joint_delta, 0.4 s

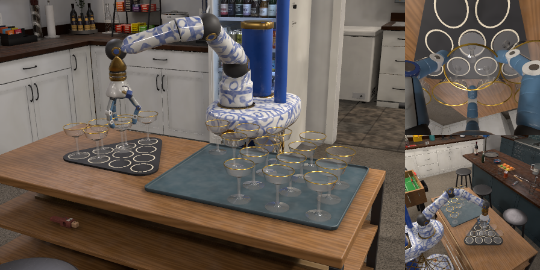R joints -10 55 -61 78 47 74 8, 558 -223 136, -1 -1 -100, 50 -87 1, 77, tips 0 -46 146, 40 23 146, -40 23 146. Torso joints 589. Base. Camera 1925 849 633, -84 -45 -31, -47 88 -2

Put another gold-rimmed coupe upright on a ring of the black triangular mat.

R503506506508504487494485t500510498i487493498m513493497 B500500500
